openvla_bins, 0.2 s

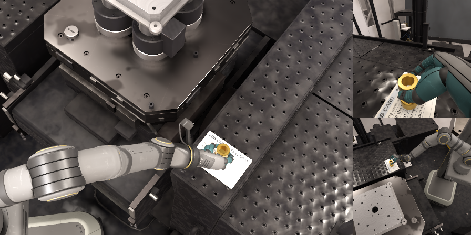R 125 90 1176, 39 -23 89, 81 54 -22, 19, tips 12 17 104, 12 59 105, 6 37 53. Camera 1893, 4 -43 -90

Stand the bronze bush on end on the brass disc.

128 128 128 128 128 128 10 128 128 128 128 128 128 128 128 128
